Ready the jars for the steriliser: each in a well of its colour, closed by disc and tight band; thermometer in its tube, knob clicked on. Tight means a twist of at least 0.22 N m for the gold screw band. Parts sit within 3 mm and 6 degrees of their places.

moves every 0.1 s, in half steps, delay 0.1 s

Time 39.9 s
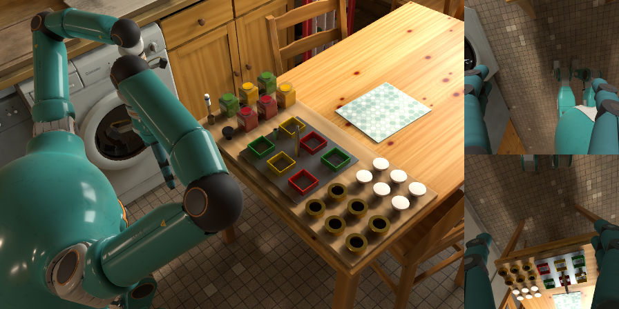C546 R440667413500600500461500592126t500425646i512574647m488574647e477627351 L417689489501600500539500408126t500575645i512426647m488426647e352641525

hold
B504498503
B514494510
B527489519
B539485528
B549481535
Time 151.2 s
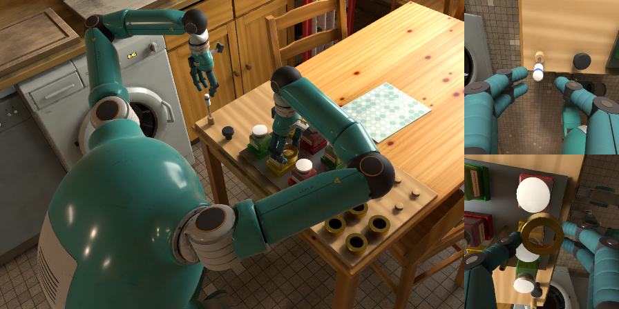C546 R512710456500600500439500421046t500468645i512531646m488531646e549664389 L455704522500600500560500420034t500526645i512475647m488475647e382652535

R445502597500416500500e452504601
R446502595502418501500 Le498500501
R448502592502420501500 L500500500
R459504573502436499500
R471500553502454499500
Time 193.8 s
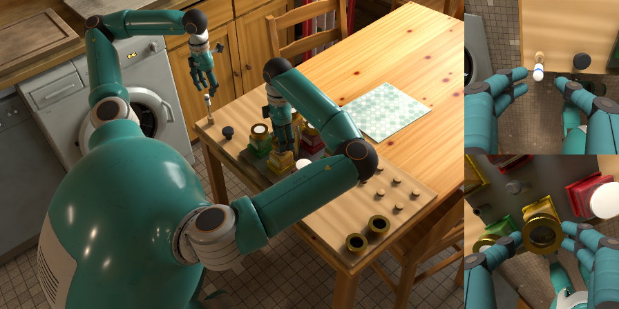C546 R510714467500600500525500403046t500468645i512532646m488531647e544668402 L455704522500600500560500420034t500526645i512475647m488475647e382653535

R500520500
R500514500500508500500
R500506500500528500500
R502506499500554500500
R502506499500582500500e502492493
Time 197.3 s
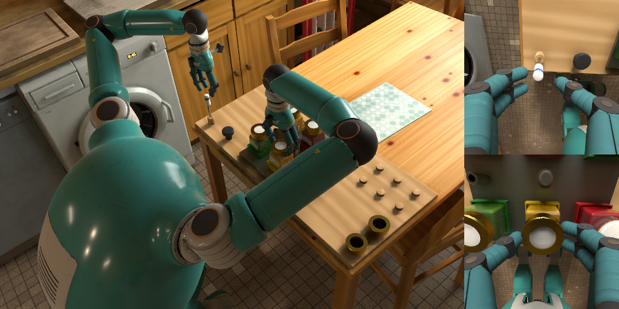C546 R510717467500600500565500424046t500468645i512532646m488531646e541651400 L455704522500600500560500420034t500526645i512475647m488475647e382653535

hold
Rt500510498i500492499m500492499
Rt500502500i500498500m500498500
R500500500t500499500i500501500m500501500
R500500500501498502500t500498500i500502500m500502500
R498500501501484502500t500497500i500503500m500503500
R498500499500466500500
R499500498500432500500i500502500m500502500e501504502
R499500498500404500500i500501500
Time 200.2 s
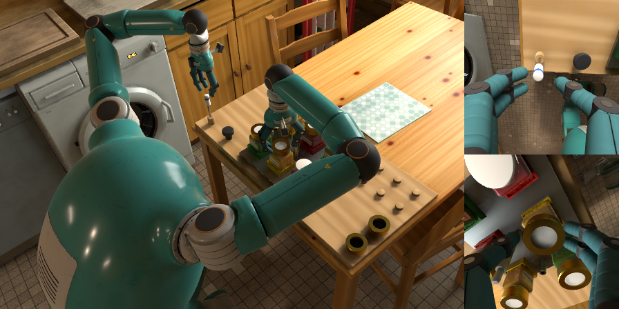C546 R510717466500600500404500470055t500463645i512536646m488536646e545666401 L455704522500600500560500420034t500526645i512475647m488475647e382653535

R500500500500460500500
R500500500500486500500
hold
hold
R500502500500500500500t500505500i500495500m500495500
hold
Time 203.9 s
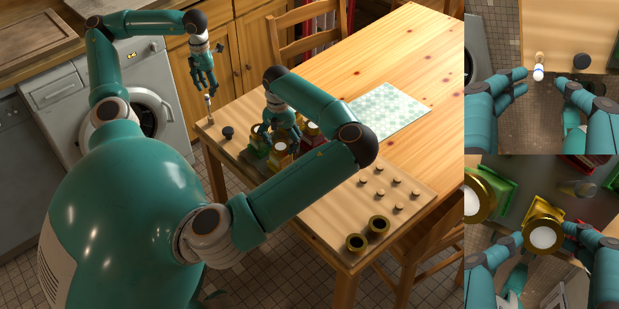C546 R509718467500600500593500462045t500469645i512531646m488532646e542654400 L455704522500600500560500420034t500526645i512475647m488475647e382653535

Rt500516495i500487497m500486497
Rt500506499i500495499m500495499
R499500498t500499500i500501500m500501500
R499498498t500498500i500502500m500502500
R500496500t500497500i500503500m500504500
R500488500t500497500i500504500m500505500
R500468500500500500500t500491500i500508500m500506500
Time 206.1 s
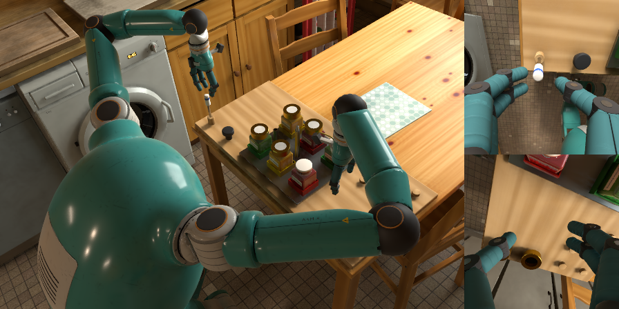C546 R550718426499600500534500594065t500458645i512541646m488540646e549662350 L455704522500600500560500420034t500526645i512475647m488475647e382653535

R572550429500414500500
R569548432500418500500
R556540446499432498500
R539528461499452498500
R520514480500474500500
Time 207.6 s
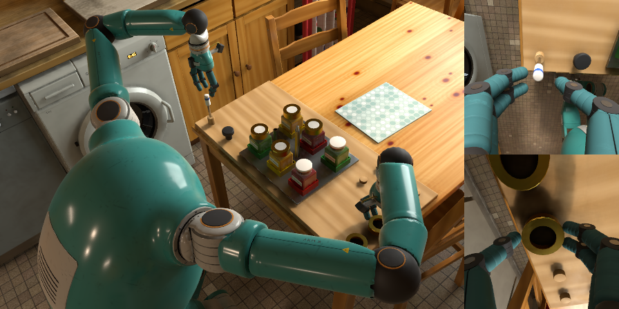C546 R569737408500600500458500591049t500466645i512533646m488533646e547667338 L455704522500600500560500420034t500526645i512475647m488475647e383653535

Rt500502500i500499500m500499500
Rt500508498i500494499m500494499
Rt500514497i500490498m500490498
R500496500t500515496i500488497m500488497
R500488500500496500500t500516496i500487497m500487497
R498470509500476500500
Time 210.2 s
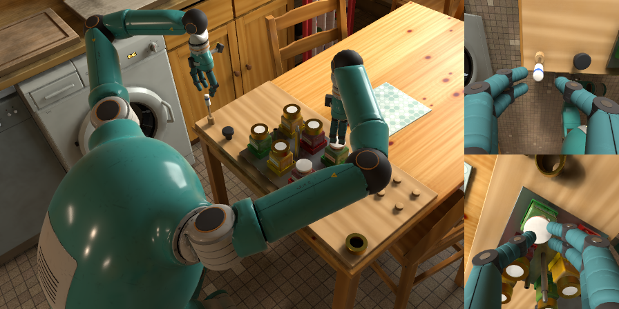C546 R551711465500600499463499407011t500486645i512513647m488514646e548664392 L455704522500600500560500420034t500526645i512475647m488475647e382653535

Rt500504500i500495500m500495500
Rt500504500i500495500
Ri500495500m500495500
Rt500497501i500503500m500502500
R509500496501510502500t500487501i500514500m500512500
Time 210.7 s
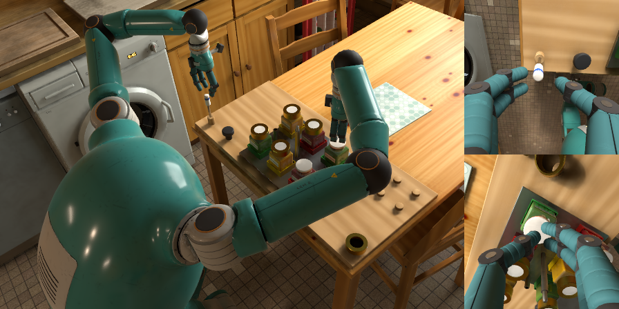C546 R551711465500600499463499407001t500490645i512507647m488509646e548664392 L455704522500600500560500420034t500526645i512475647m488475647e382653535

R522498490501526502500t500479500i500522500m500521500
R537498484497546505500t500474500i500527500m500526500
R548500479495564505500t500479500i500522500m500522500
R554504476491580506500
R554508476489590507500e501498498
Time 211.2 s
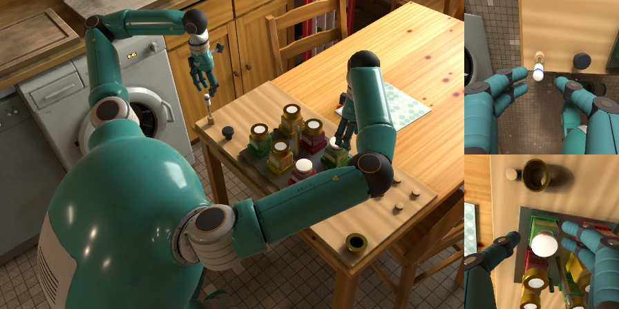C546 R561711460495600497424494435061t500460646i512538647m488538647e548665390 L455704522500600500560500420034t500526645i512475647m488475647e382653535

R550514477487596507500e499500504
R548518477485596506500e498506509
R538526480485592504500e500514508
R532532481482590503500e499514511
R525536483482586501500e499514511
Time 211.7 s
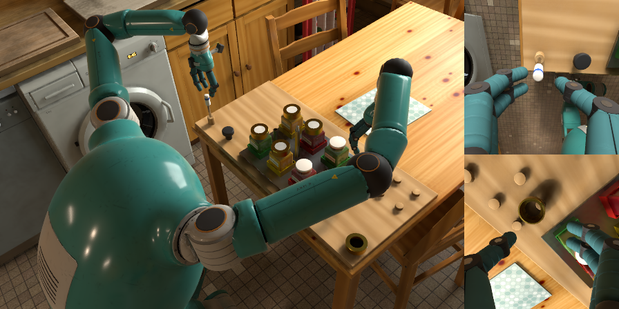C546 R572717454485599492402486517064t500459646i512540647m488540647e548667392 L455705522500600500560500420034t500526645i512475647m488475647e383653535

R517538487482582501500e499516511 Le500496500
R510544489484570500500
R504546493486554502500
R501534496490538501500
R497532495494524500500
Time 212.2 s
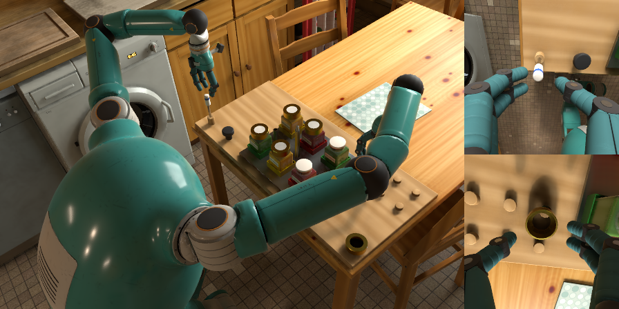C546 R574727451478597489429492570064t500459646i512540647m488540647e548672394 L455704522500600500560500420034t500526645i512475647m488475647e382653535

R498520499
R500508500500502500500
R500502500
hold
R500500500500500500500t500502500i500497500m500497500 Lt500503500i500498499m500498499
R498512501498500501500t500505500i500495500m500495500 L503490497t500511500i500489499m500489499
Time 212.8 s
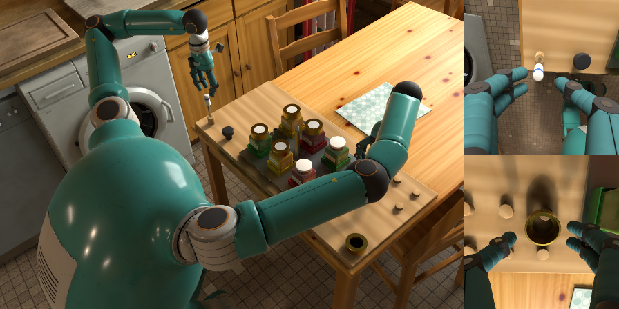C546 R574730451478597489432493573064t500459646i512540647m488540647e548674393 L455704522500600500560500420034t500526645i512475647m488475647e382653535

R496528499496500501500 L508480492t500515500i500485500m500485500
R493532498t500505500i500495500m500495500 L513470488495496497500
R493526498t500505500i500495500m500495500 L517466485488492493500
R495516497t500505500i500495500m500495500 L521464484483490490500
Rt500506500i500495500m500495500 L528464480479486489500
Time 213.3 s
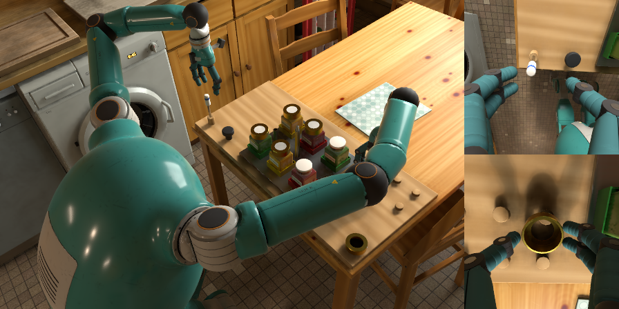C546 R573736450478597488432494573051t500465646i512533647m488534647e548677393 L458698519503600494563493423063t500541645i512460647m488460647e384651535

Rt500501500i500499500m500499500 L536462478475484490500
Rt500507498i500495499m500496499 L543462474470482489500
Rt500515496i500489498m500490498 L550464470468482488500
Rt500522494i500484496m500484497 L557464466465480486500
R502496501t500520494i500484496m500484496 L567466462462480487500e528496503
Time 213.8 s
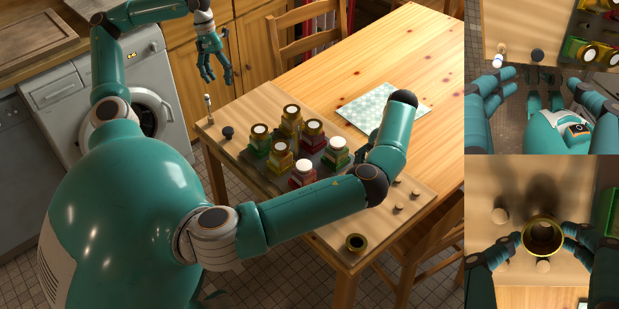C546 R573737450478597488432494573047t500468645i512532647m488532646e549677393 L470687512516594470572468438064t500541645i512460647m488460647e389651536

R502490501t500520494i500483496m500483496 L572466458458478488500e534498504
R502480499 L579470454456478491500e540500504
R503468497 L585474453454480491500
R502452493507502502500e505472480 L590476450450480492500
R501438489516504504500e512468458 L592478447448480493500
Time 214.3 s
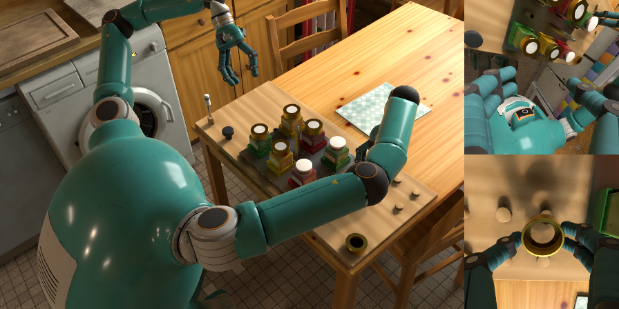C546 R573731450477597488432493573046t500469645i512531647m488532646e549673391 L491678499532574440577443471064t500541645i512460647m488460647e401652537

R500426485527506507500e514468434 L593480443448482493500
R500422484534508512500 L592484441449484495500
R497416482541510516500 L594486440450486497500
R491420480544510517500 L594494440448488497500
R489412480546510517500 L590492439448490497500
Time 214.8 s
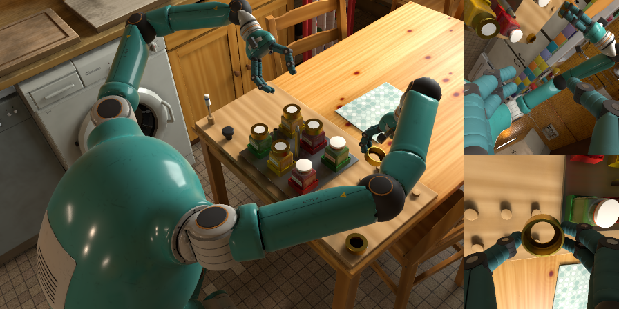C546 R573711447469593519439465572046t500469645i512531647m488532646e552668371 L516673483544538419577437512064t500541645i512460647m488460647e419660538

R484412479546510519500 L583494439448492499500
R480416480546510519500e492496415 L577496440450496499500
R478420481546510519500e489496418 L572500442452498500500e573572477
R477426481544508519500e487502425 L564500446456498499500e567568472
R477430483542508520500e484506430 L559496447458498499500
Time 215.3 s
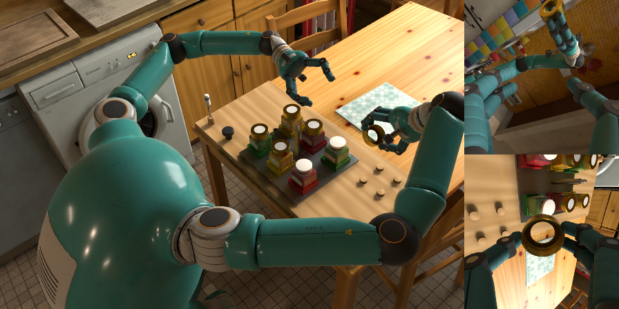C546 R567688443459571558454430554046t500469645i512531647m488531646e550667348 L538670467547499412576450541064t500541645i512460647m488460647e439678532

R478438485540506518500e481502437 L551504451463500499500
R478444485536506518500e481500443 L544504453467502498500
R480452487529504515500e484504457 L534502458471502499500
R483460490524504512500e487510464 L529502461473502501500
R486470493519502508500e492510477 L525504469482502501500
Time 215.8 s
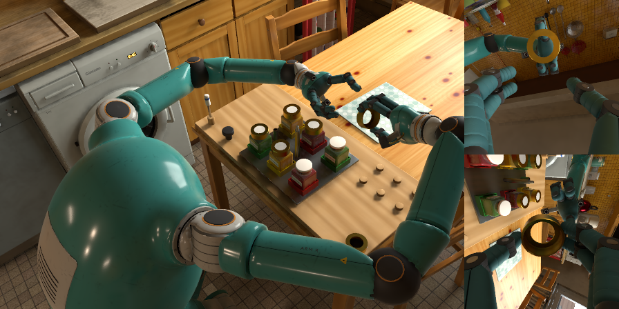C546 R562672440455542579468410530046t500469645i512531647m488531646e545668334 L550670455546472416577465554064t500541645i512460647m488460647e452694522

R488480495512502505500e494506483 L520502472489502499500
R493488498 L510500483
R498496499502500501500
L500500500
hold
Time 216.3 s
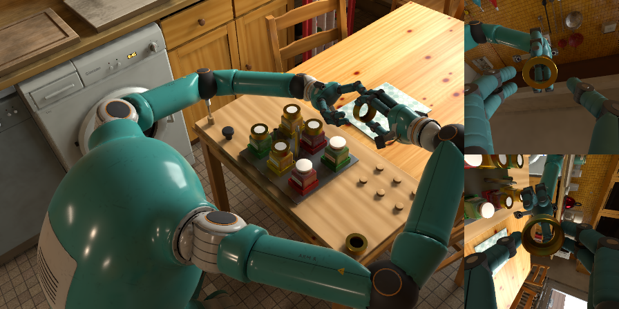C546 R559668439455534582471407523046t500469645i512531647m488531646e544669332 L553670450545466418577468555064t500541645i512460647m488460647e455696518

R500500500
Le499488504
Le500474508
Le502466508
Le502460508
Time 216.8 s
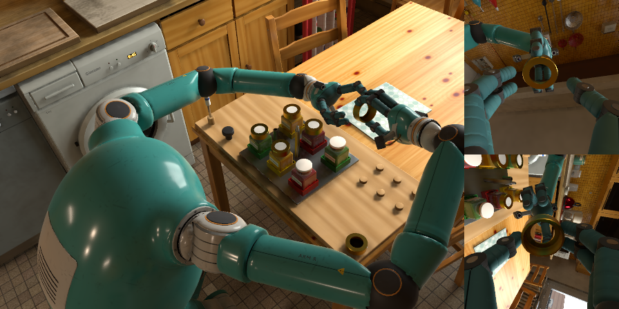C546 R559668439455534582472407523046t500469645i512531647m488531646e545669332 L553670450545466418577468555064t500541645i512460647m488460647e455692519

Le502458506
Le503460503
hold
L500500500
Le500494500
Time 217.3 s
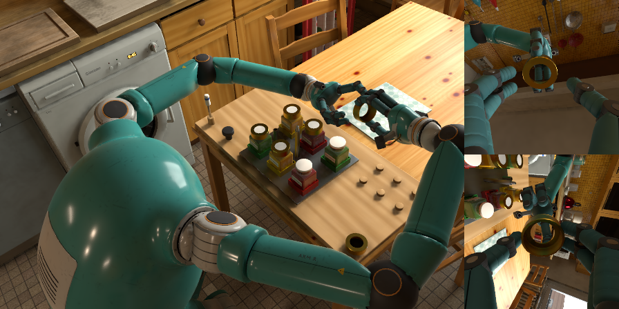C546 R559667439455534582471407523046t500469645i512531647m488531646e544669332 L553670450545466418577468555064t500541645i512460647m488460647e456685520

hold
hold
L506496490t500497500i500502500m500502500
L509492481498502499500t500495500i500505500m500505500
L512490474t500495500
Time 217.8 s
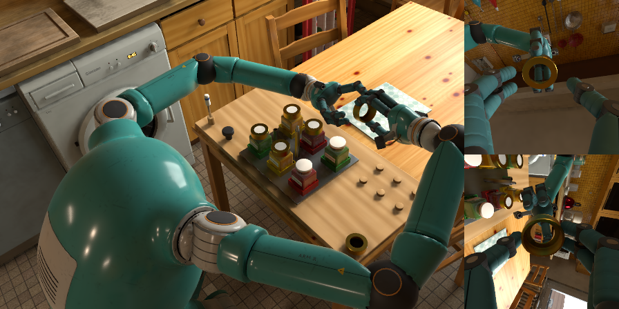C546 R559668439455534582471407523046t500469645i512531647m488531646e544669332 L554670449545466418577469555062t500540645i512461647m488461647e457684519

L514490476t500495500i500505500m500505500
L511490480t500495500i500505500m500505500
L507494486t500495500i500505500m500505500
L504496493t500495500i500501500m500500499
Lt500499500i500501500m500501500
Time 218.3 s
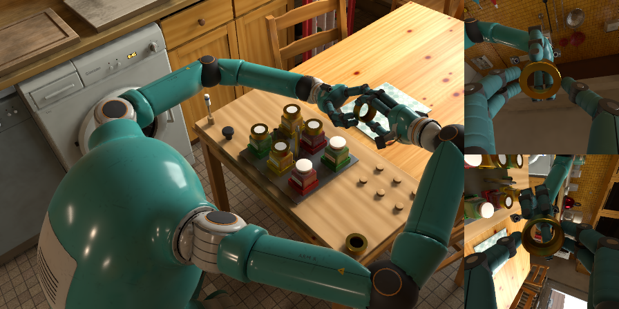C546 R560668439455534582471407523046t500469645i512531647m488532646e544669332 L556668444544465417578469555049t500533645i512467647m488466647e460684516

Lt500493499i500507499m500507499
L499500498t500486496i500513497m500514497
Lt500481494i500517496m500518496
hold
Lt500481495i500517497
hold
Rt500515496i500487497m500487497
Rt500505499i500495499m500496499
Rt500499500i500501500m500501500
Rt500498500i500502500m500502500e503508503
Rt500497500i500503500m500503500
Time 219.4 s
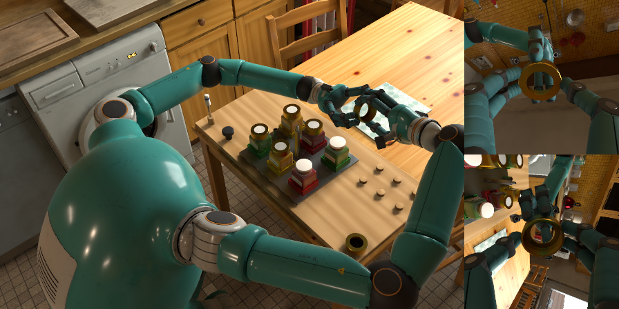C546 R559667439455534582471407523050t500466645i512533647m488533646e545669332 L556667444544465417578469555046t500531645i512468647m488468646e460684516

Rt500496500i500504500m500504500
Rt500492500i500508500m500508500
Ri500506500m500506500
hold
Rm500501500
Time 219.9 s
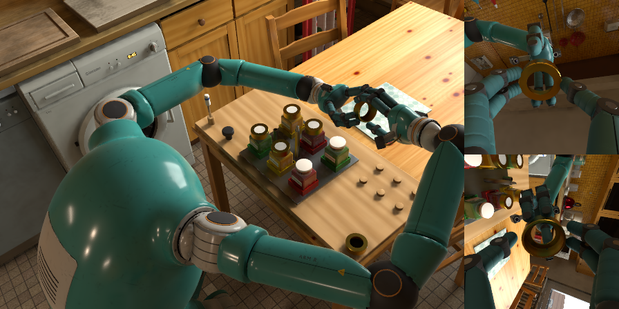C546 R559668439455534582471407523065t500458645i512540647m488541646e545670333 L557667444544465418577469555046t500531645i512468647m488468646e460684516

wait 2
R501498498
R504496493e502512499
R509494485
R515494478
R517488469e498508492 L500500500501500502500
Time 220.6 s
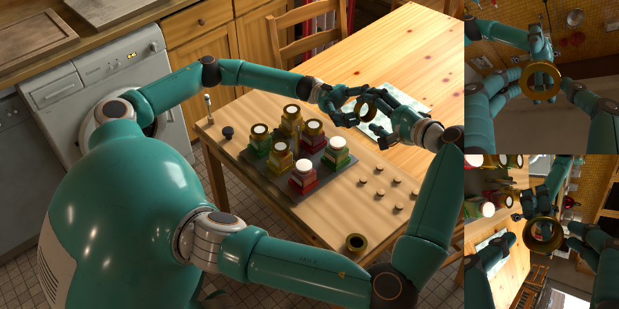C546 R561666436455534582472407523065t500458645i512540647m488541646e545671332 L557667444544465418577469555046t500531645i512468647m488468646e460684516

R519484464e498516492 L499502504504504514500
R521486463499500498500e501514498 L496502509507506527500
R517492471496498491500e503506503 L493504514509508541500
R509500479492494484500 L492508519511508551500
R505506480488492476500 L492512523514508560500
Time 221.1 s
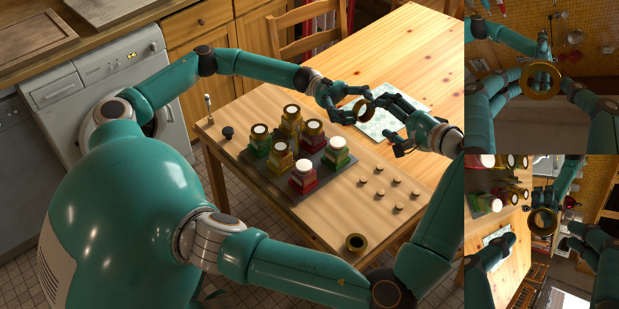C546 R566664427456539580465410525065t500458645i512541647m488541646e545673332 L555669446547483413586489549046t500531645i512468647m488468646e457671519

R502512477484492471500 L490516525516504568500
R498518469483490467500 L491518527516498578500e485378475
R495526466481486466500 L489520528518492584500
R492536463478482462500 L490524532520484586500
R488544462475480461500 L492532531521478588500
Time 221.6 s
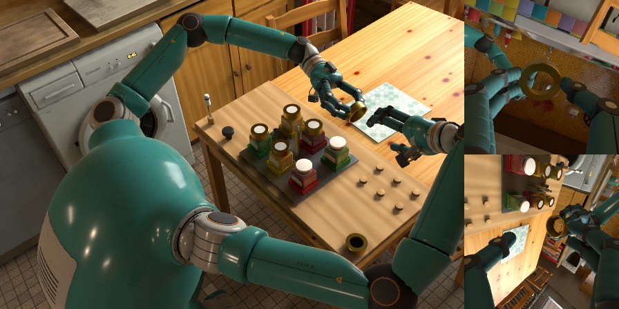C546 R565670419463564567437430533065t500458645i512541647m488541646e544669331 L553676454546530416573541554046t500531645i512468647m488468646e454642511

R483554459473480461500 L491536529523468587500e512432435
R481562458473478461500 L493540527527460586500e516460444
R476570457472474464500 L493544527530454581500e524480448
R475578459471472466500 L496546524530448575500e531492446
R475582461471472468500 L497546521532442568500e535500443
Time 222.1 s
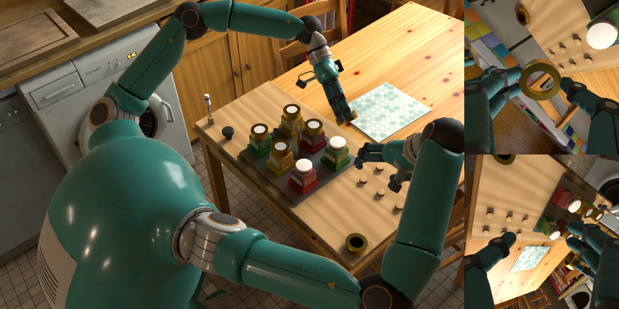C546 R560688407478589540411464529065t500458645i512541647m488541646e539665323 L550688462530577444506557582046t500531645i512468647m488468646e459632496

R474586463470474471500 L496548518535440561500e539512444
R475590469471474475500 L497550513534442551500e540524448
R479588475473474476500 L499550511534444543500e541534450
R482588478474476480500 L500546506534446535500e539538453
R485582481477480483500 L501540502532452527500e536542455
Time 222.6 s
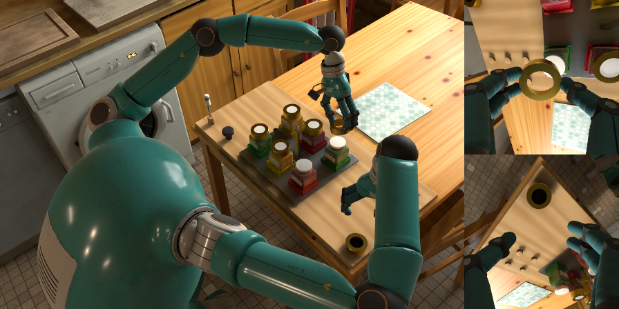C546 R554712398494599512401492512065t500458645i512541647m488541646e537665320 L549701466509598482443520580046t500531645i512468647m488468646e470638483

R488576487480484489500 L501536502526460520500
R492572492485488491500 L501534502522470513500
R495562495493494496500 L500526500514482507500
R495552497498498499500 L499518498507492502500
R498530501 L500510500
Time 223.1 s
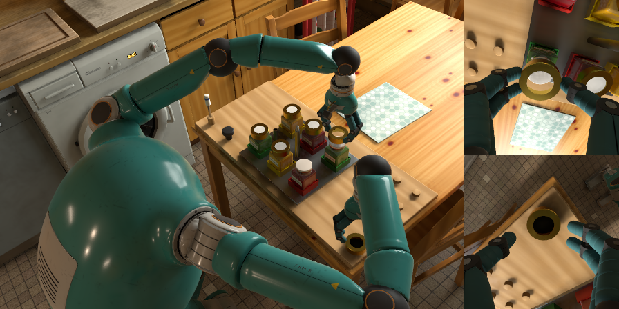C546 R552730396500600500400500503065t500458645i512541647m488541646e539671322 L549709467500600500424500565046t500531645i512468647m488468646e475645474

hold
hold
hold
L499506498
L499514498
L499522498
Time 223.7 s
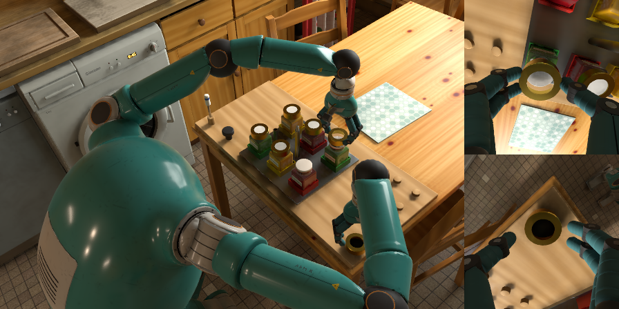C546 R552732396500600500400500503065t500458645i512541647m488541646e539671322 L549711467500600500424500565046t500531645i512468647m488468646e475646475

L500526500499500502500
L500522500
L500516500500504500500
L500506500500522500500
L500504500500548500500
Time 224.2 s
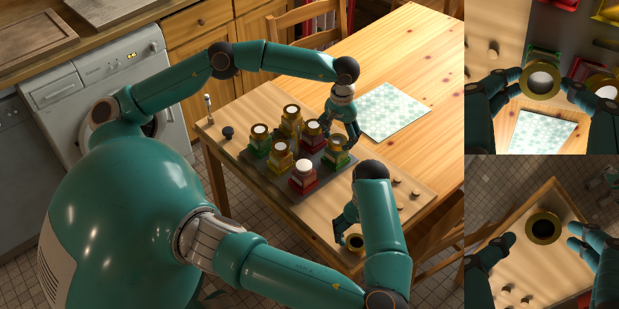C546 R552732396500600500400500503065t500458645i512541647m488541646e539671322 L549715467500600500429500570046t500531645i512469647m488468646e476648475

L502504499500576500500
L502504499500596500500
L502506499501606502500
L502506499499608502500
L502504499499608502500
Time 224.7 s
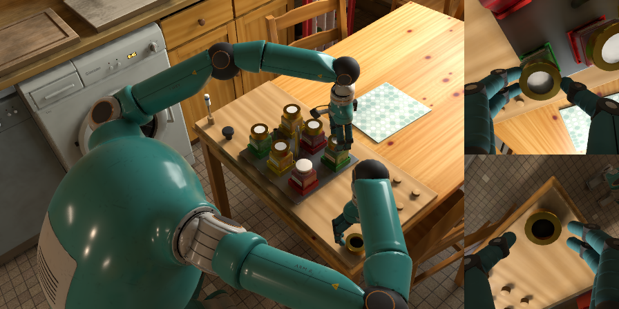C546 R552732396500600500400500503065t500458645i512541647m488541646e539671322 L550716467500600500505500600046t500531645i512469647m488468646e476650477

L502504499500610500500
L501504498500610500500
L503504497498610501500
L503504497498608501500t500480494i500516496m500515498
L501504498500610500500
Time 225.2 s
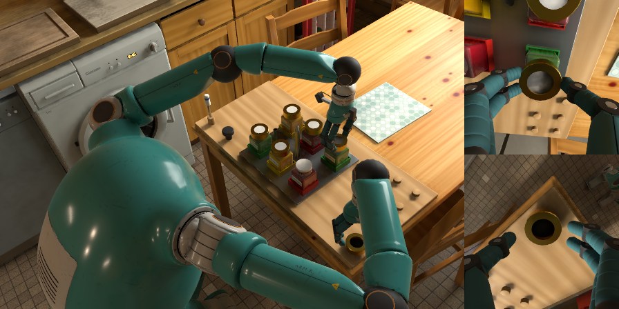C546 R552732396500600500400500503065t500458645i512541647m488541646e539671322 L550716466500600500586501551046t500531645i512468647m488468646e477653479

L501504496500608500500e501504502
L501504496498608501500
L501504496498610501500
L499506498498608501500
L499504496500608500500
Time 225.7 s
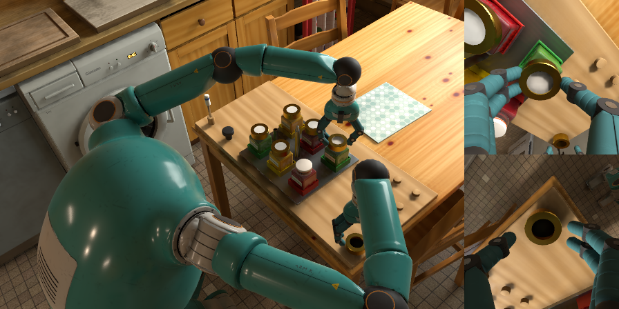C546 R552732396500600500400500503065t500458645i512541647m488541646e539671322 L550716466500600500590500456046t500531645i512468647m488468647e477655480

L499504496500608500500
L499504496498608501500
L499504496498610501500
L499504496498608501500e501502502
L497504497498610501500
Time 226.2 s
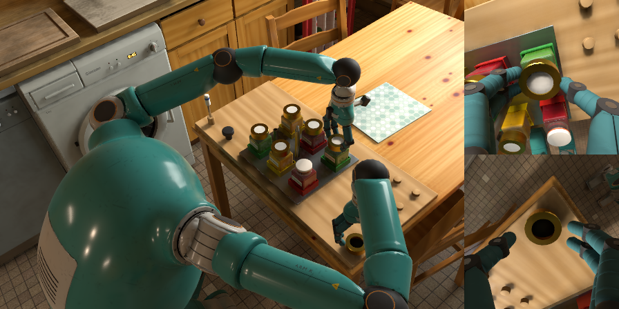C546 R552732396500600500400500503065t500458645i512541647m488541646e539672322 L550716466500600500512500401046t500531645i512468647m488468647e477656482

L497504497498608501500
L498504499498608501500
L498504499499608502500
L498504499499608502500
L498504499498610501500
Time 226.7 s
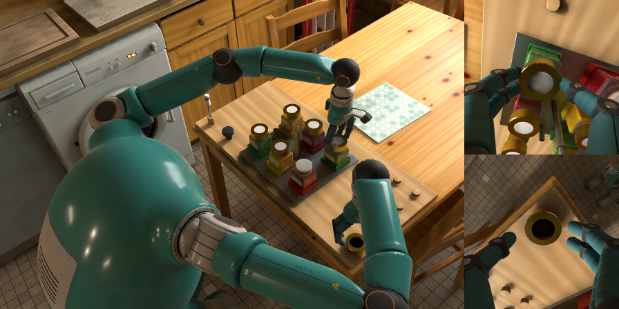C546 R552732396500600500400500503065t500458645i512541647m488541646e539672322 L549716466500600500424500435046t500531645i512468647m488468647e477658483

L498504499498608501500
L499504498499592502500
L499504498499572502500
L499504498499542502500
L498504499499516502500
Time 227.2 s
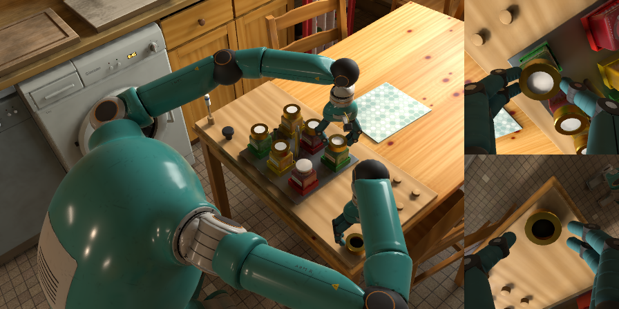C546 R552732396500600500400500503065t500458645i512541647m488541646e539672322 L549716466500600500400500501046t500531645i512468647m488468647e477660485

hold
hold
L499502498t500485496i500513497m500512498
L499502498501502502500t500495499i500504499m500504499
L499500498t500501500i500499500m500499500
L498500499500498500500t500502500i500498500m500498500
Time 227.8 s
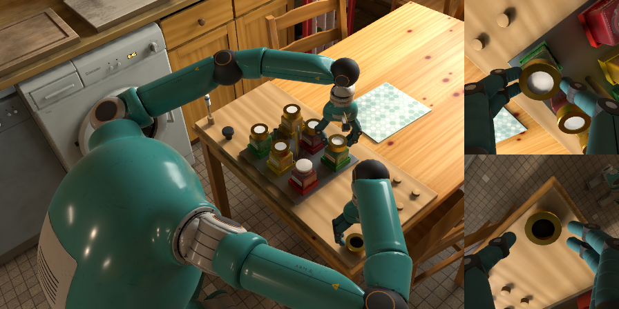C546 R552732396500600500400500503065t500458645i512541647m488541646e539672322 L549716466500600500400500503047t500532645i512468647m488467647e477660484

L498500499500484500500t500503500i500497500m500497500
L500500500500466500500t500503500i500497500m500497500
L501500498500436500500e502490491
L501500498500410500500t500502500i500499500
L502498499500400500500
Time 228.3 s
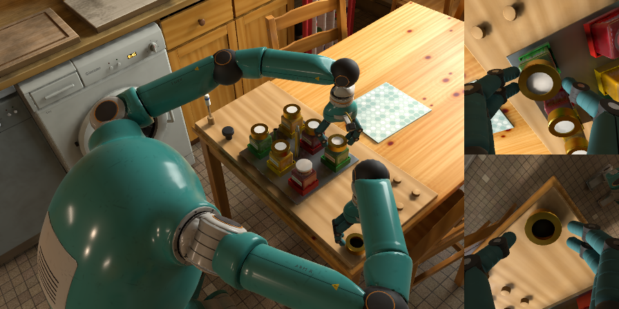C546 R552732396500600500400500503065t500458645i512541647m488541646e539671322 L549716466500600500405500468055t500536645i512464647m488464647e477658484

L500500500502396499500m500501500
L500500500502396499500
L501500498502396499500
L502500499500396500500
L502500499500396500500
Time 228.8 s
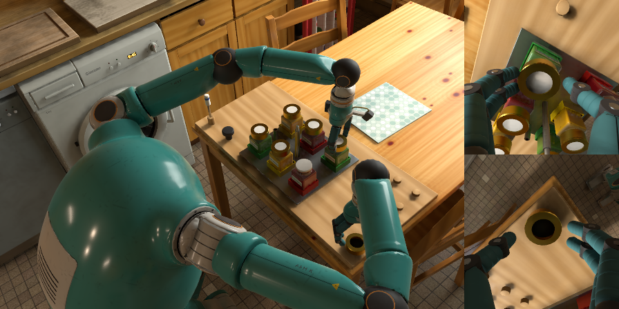C546 R552732396500600500400500503065t500458645i512541647m488541646e539671322 L549716465500600500471500404055t500536645i512464647m488464647e477657482

L502500501502396499500
L502500499502396499500
L502500499502396499500e497488490
L502498501501398498500
L502498501502396499500
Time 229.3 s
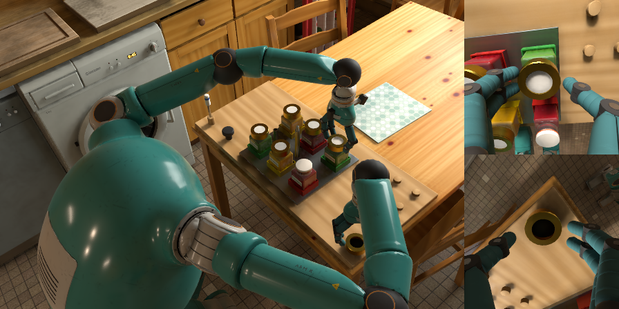C546 R552732396500600500400500503065t500458645i512541647m488541646e539672322 L550716466500600500562500422055t500536645i512464647m488464647e477655480

L501500502500396500500
L500500500500396500500
L501498502502396499500
L501500502502396499500
L499500502502398499500
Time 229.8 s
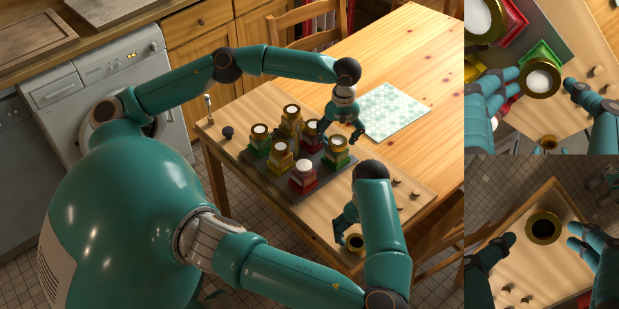C546 R552732396500600500400500503065t500458645i512541647m488541646e539671322 L550716466500600500600500507055t500536645i512464647m488464647e477654479

L499500502502396499500
L499500502500396500500
L501500502499396498500e500488494
L499500502502398499500
L498500501502412499500
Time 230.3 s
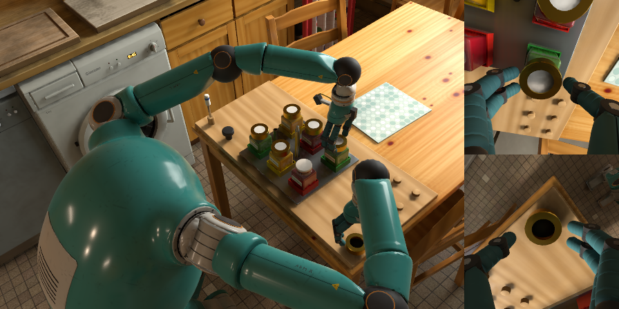C546 R552732396500600500400500503065t500458645i512541647m488541646e539672322 L550716467500600499560500580055t500536645i512464647m488464647e477652479

L498500499500432500500
L500498500500460500500
L500500500
L500500500500498500500
hold
